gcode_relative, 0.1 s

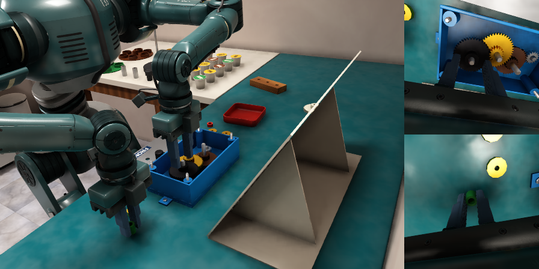R 399 -230 23, -1 0 -100, 1 100 0, 17. L 404 -54 81, 0 0 -100, 0 100 0, 38. Base. Camera 806 -548 487, -50 72 -49, 84 54 -7

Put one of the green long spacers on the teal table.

T1 G91 G1 X0.0 Y0.0 Z0.0 A0.0 B0.0 C0.0 S13.5
T2 G91 G1 X-0.2 Y0.3 Z-4.1
